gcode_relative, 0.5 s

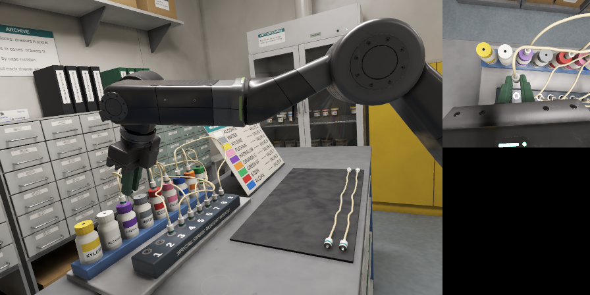R 820 158 185, 47 -3 -88, 14 -98 11, 14. Base. Camera 331 519 356, 53 -82 -19, -85 -52 -13

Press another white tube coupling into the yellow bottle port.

G91 G1 X54.2 Y72.6 Z-10.2 A7.2 B-10.9 C-6.8 S0.3
